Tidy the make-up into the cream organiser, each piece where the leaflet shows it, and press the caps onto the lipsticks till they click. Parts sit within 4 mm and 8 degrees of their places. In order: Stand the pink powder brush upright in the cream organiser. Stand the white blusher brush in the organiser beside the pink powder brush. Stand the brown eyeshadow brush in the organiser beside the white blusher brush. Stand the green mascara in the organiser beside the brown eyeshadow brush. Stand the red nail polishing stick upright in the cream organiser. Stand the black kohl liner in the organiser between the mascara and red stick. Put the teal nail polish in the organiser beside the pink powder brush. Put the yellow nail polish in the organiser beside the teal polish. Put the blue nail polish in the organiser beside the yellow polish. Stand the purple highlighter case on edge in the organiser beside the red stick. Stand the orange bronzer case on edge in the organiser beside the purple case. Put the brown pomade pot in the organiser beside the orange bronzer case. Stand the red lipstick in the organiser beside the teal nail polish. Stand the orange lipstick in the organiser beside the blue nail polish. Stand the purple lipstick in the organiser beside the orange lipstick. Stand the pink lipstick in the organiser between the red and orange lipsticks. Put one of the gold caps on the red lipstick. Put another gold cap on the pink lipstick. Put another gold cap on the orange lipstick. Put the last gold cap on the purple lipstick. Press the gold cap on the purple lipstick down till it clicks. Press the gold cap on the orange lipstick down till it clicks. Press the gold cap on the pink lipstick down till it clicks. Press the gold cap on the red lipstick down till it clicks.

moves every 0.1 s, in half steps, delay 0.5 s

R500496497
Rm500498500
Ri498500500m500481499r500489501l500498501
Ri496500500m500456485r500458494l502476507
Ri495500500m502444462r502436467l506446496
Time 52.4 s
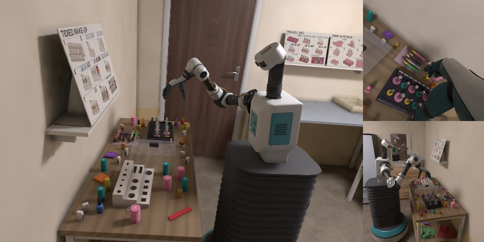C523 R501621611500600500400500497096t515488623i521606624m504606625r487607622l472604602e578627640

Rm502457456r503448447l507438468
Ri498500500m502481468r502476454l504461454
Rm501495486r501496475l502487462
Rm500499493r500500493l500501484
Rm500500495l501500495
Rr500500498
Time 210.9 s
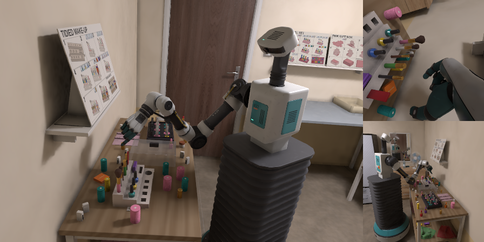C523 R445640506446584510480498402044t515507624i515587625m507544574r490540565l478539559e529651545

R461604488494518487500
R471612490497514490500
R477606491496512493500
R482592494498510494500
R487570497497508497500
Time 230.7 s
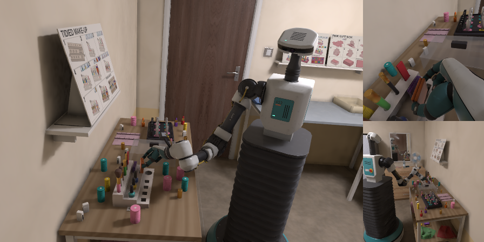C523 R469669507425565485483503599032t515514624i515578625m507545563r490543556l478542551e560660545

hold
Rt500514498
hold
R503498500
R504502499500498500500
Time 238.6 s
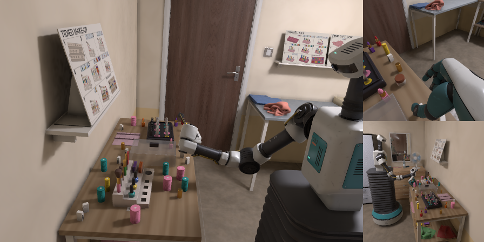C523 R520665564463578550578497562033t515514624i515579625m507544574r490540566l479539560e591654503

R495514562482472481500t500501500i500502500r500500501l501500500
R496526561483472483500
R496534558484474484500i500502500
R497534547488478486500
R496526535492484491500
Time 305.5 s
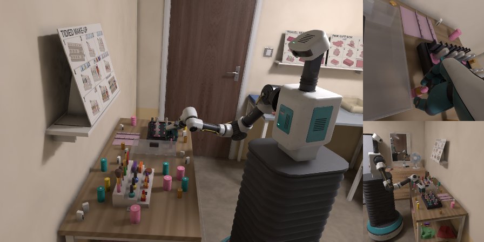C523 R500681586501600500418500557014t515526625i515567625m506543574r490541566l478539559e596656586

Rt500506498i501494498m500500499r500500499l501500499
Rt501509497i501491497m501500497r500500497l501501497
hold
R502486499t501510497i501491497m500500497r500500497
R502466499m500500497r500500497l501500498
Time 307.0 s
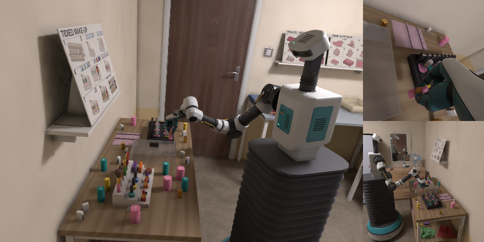C523 R498660584498600503423496564003t515534624i516560625m507544567r490541558l479540553e585654581

hold
hold
B503506504
B507517512
B512531520
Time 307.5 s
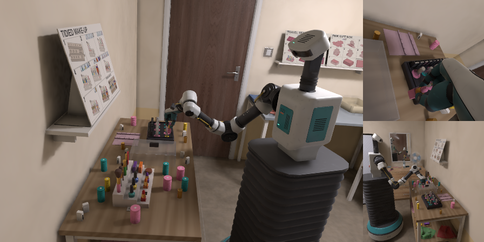C523 R496654582496600505427493568003t515534624i516560625m507544564r490542556l478541551e580654576

B516542528
B519551534
B522558538
B523562540
B523561540
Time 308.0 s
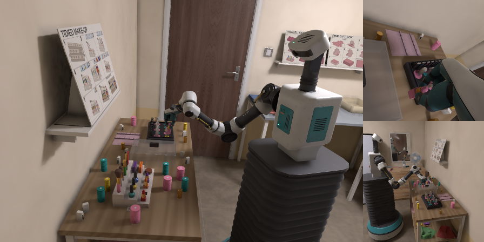C523 R494654576496600505425494566003t515534624i516560625m507545563r490543556l478542550e577654566

B521558539
B520553535
B517544530
B513534523
B508521514
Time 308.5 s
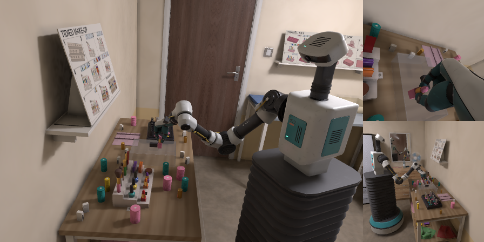C523 R485653531495600505418493557003t515534624i516560625m507545563r490543556l478542550e569654535

hold
hold
hold
hold
hold
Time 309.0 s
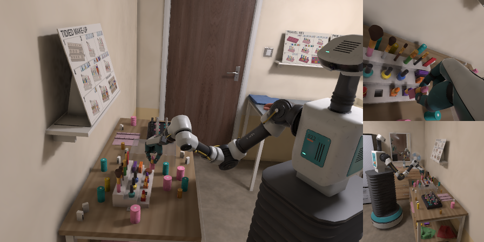C523 R480654483495600504412493547003t515534624i516560625m507545563r490543556l478542550e563654499

hold
hold
hold
hold
hold
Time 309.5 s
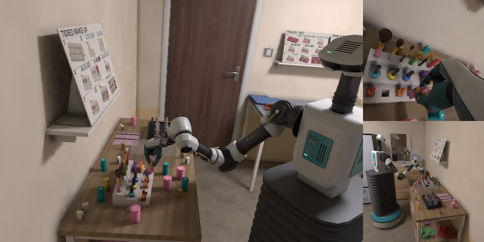C523 R480654483495600504412494547003t515534624i516560625m507545563r490543556l478542550e563654498

R503498497
R499510490503506503500
R496526483505514506500
R491546474508522509500
R490556469510526512500
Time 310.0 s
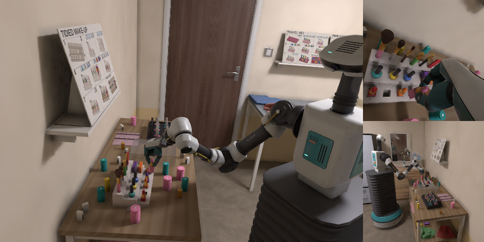C523 R480654483495600504412494547003t515534624i516560625m507545563r490543556l478542550e563654498

R489562465510528512500
R489562465509528514500
R491550471507522512500
R495538478508516509500
R498518488505508506500
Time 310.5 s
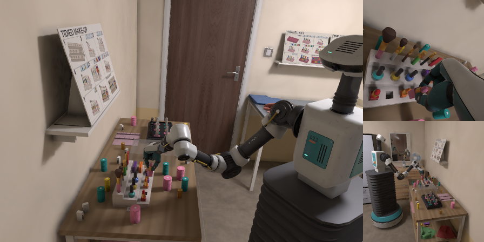C523 R479661479491599508418488556003t515534624i516560625m507545563r490543556l478542550e567659485

hold
hold
hold
hold
hold
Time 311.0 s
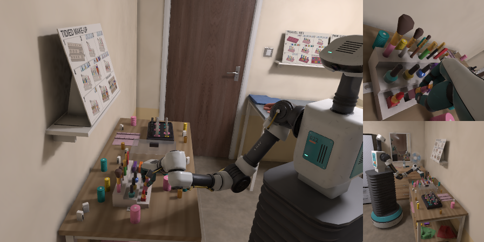C523 R476674472485597518431477569003t515534624i516560625m507545563r490543556l478542550e571661472

R502498499
R502500499
R503502497
R504504499
R506502498
R506500495
R506498492
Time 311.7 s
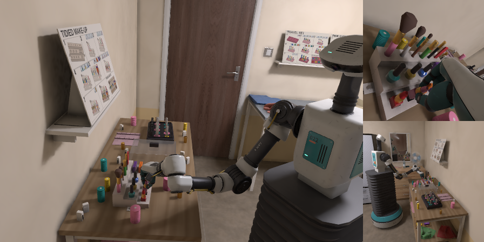C523 R475674472484597518432476569003t515534624i516560625m507545563r490543556l478542550e571661472

R508498494
R506498495
R504500499497502500500
R500504503493502495500
R497504505489500491500
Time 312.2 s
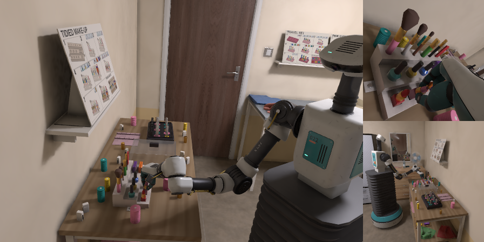C523 R476676472484597518432476569003t515534624i516560625m507545563r490543556l478542550e572662472

R495504507488498489500
R495504507488500489500
R495506507491500489500
R495506507491500489500
R495506507489500491500
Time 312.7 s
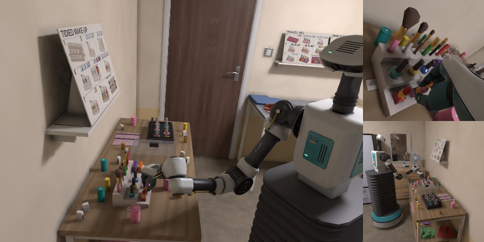C523 R476677471486598515432479570003t515534624i516560625m507545563r490543556l478542550e571661473

R495504507489500491500
hold
R501498502497500497500
hold
hold
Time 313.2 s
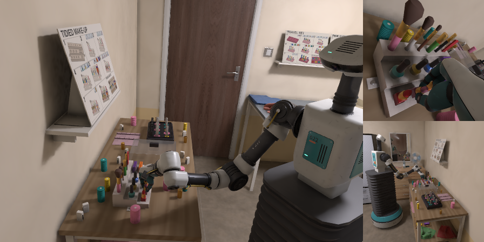C523 R475679473495600506430492571003t515534624i516560625m507545563r490543556l478542550e567659476

R502496499t501506498i501493498
Rt500502499i500498499
R502494499t500499500i500501500
Rt500497500i500503500
R503492497t500495500i499505500
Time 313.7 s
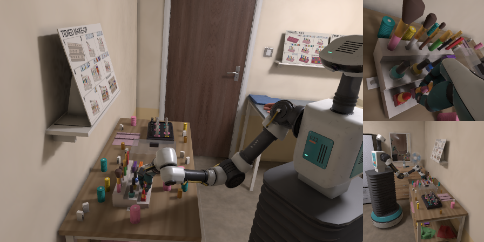C523 R474680474499600502430498571004t515534624i516560625m507545563r490543556l478542550e565658477

R504488499t500489500i499510500m500498503r500498504l501498504
R503472500t500492500i500508500m500499504r500499503l500499503
R503456500500498500500m500499508r500498507l501498506
R513448500503488500500i500501500m500499507r500499504l500499503
R526452499506478498500m499500506l501498503
R536468499509470495500m499500504r500500502l501499503
R534480497509466495500r500500502l500500502
R531494497507470496500i500499500l500500502
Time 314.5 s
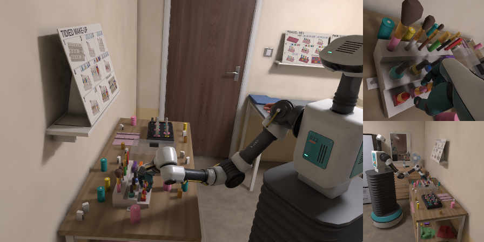C523 R474678473499600502430498571017t515524624i515570625m507544565r490541558l478540553e565658477

R523496499506478498500r500500502
R514498498503488497500
hold
hold
hold
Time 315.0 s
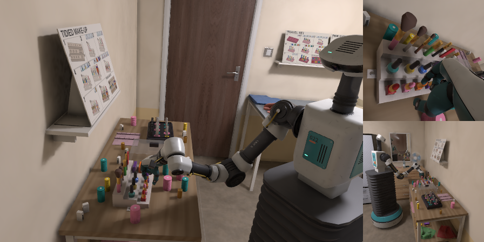C523 R480669474501600508416496554019t515523624i515571626m506543574r490540564l479539558e568660481

B502504495
B506514482
B512529463
B518541447
B522548439
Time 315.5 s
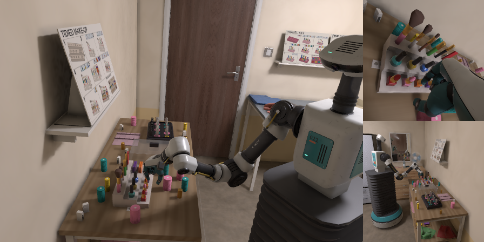C523 R483669474501599510412496547019t515523624i515571626m506543574r490540565l479539559e570660482

R500496494 B523548438
B519542446
R498502510500500500500 B513530460
R501500510 B507515479
hold
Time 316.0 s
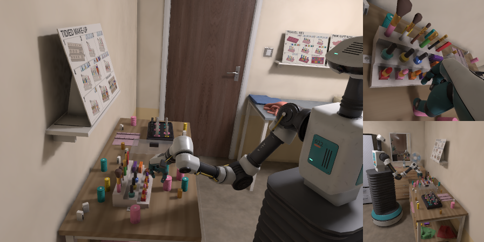C523 R490669478502599510419496559019t515523624i515571626m506543574r490540565l479539559e577660474

hold
hold
hold
hold
hold
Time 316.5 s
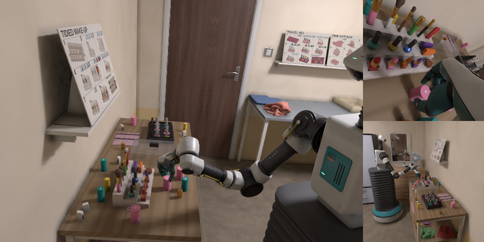C523 R496669480504599510427496568019t515523624i515571626m506543574r490540565l479539559e583660468

hold
hold
hold
hold
R509496495502492499500
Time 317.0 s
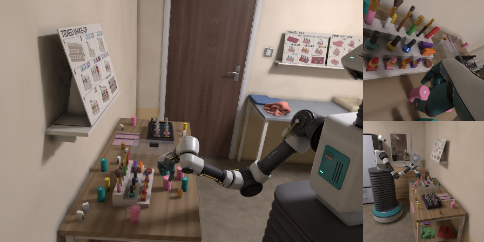C523 R496669481504599510427496568019t515523624i515571626m506543574r490540565l479539559e582660467

R518496493503484497500
R525496492506476495500
R529496491506472495500
R534496490508468494500
R535498489508466494500
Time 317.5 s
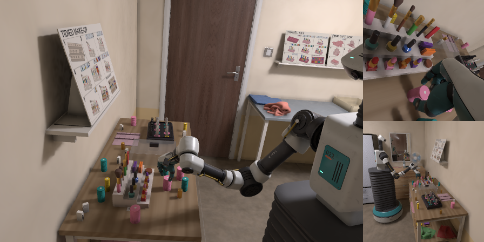C523 R496669481504599510427496568019t515523624i515571626m506543574r490540565l479539559e582660467

R537502488508464494500
R535506489508466494500
R535516489508466494500
R532522489506468495500
R528524490505474496500
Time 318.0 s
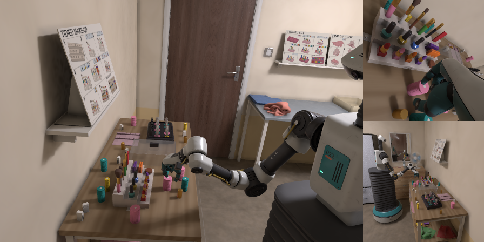C523 R502669480505599516413496549019t515523624i515571626m506543574r490540565l479539559e588663470

R520520493505480496500
R512512495
hold
hold
R502496499
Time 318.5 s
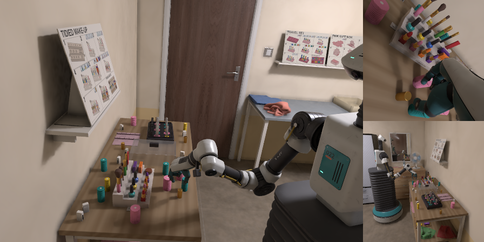C523 R511673477504597524402499520019t515523624i515571626m506543574r490540565l479539559e601665476

hold
R502508499500498500500
R502530499
R502544499
R502540499
R500524497
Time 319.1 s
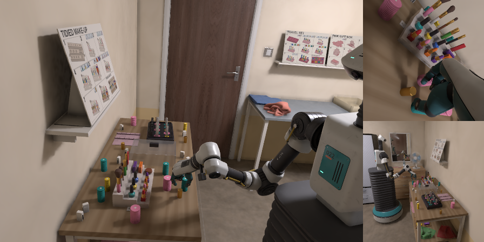C523 R512675477504597526401500516019t515523624i515571626m506543574r490540565l479539559e603666477

R502512499
hold
hold
hold
Rt500505500i500494500
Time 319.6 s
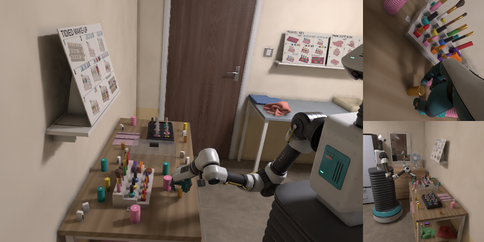C523 R512684477504597526401500515019t515523624i515571626m506543574r490540565l479539559e607667476

hold
Ri500494500
Rt500504500i500494500
Rt500503500i500494500
Rt500504500i500494500
Rt500501500i500497499
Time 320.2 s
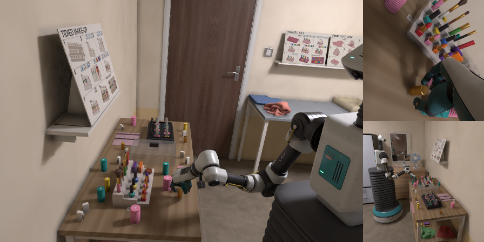C523 R512684477504597526401500515016t515525624i515568626m506543574r490540565l479539559e607667476

Rt500505499i501493498m500500498r500500499l500501499
Rt500507498i501492497m500500497r500500497l501500497
Rt501509498i501492498l501501497
R500484497m500500497r500500497
R500462497m500500497r500500497l500500498
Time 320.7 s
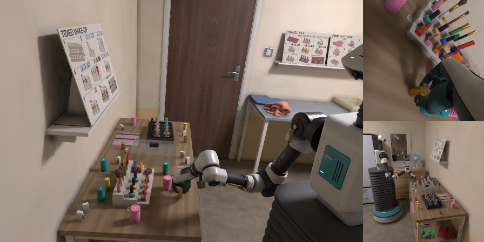C523 R512684477504597526401500515008t515529625i515562626m506543574r490540565l479539559e607667476

R491440495500496500500m500500497l500500498
R473428489500490500500m500500497r500500497l500500498
R448426478500484500500
R427436472500478500500m500500497r499501498l500501498
R415456467500474500500
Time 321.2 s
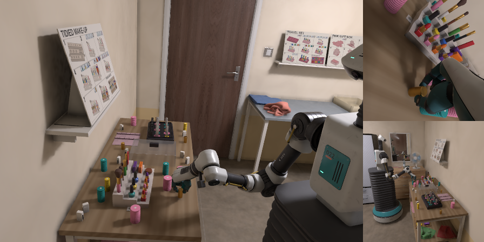C523 R512681477504597526401500515008t515529624i515561626m506544570r490540562l479539556e606666477

R407474463500470500500
R407488463500470500500m500501498r500501499l500501499
R408494465501470502500
R419496469500472503500
R437496475500478503500
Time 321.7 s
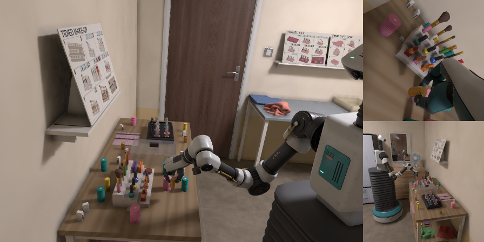C523 R501667473501597526400500503008t515529624i515561626m506544567r490541559l479540553e593663474

R460496484500486503500
R482496491
hold
hold
hold
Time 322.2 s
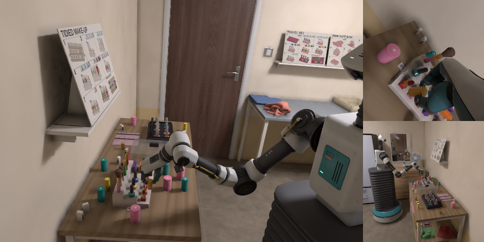C523 R478665464495597526402501478008t515530624i515561626m506545565r490542557l478541552e574656464

hold
hold
R504498499
hold
hold
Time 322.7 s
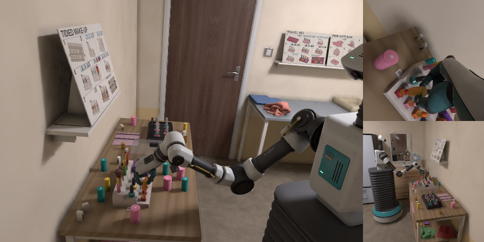C523 R474665463493597525403500474008t515530624i515561626m506545564r490542557l478541552e571654462

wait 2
R499498498500500497500
R496502498
R496506498
R500506497
R503508500
R504508499
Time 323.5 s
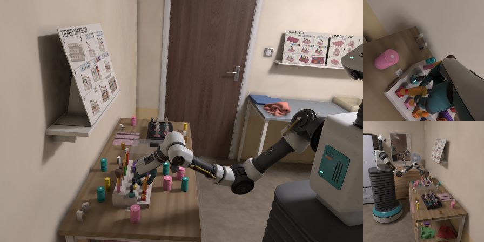C523 R474666463493597525403500474008t515530624i515561626m506545564r490542557l478541552e571654462

R503510500
R502508499
R502510499
R503508497
R503508497
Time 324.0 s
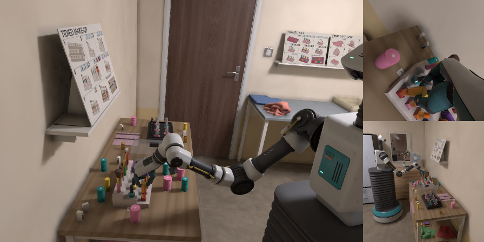C523 R474668463494597525403501474008t515530624i515561626m506545564r490542557l478541552e571654462

R502508499
R502508499
R502508499
R503508497
R503510497
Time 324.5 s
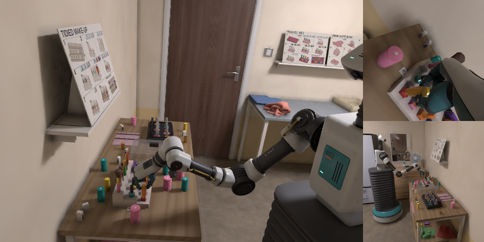C523 R474671463494597525403501474008t515530624i515561626m506545564r490542557l478541552e572655462

R503508497
hold
hold
Rt500505499i501495499
Rt500501500i500499500
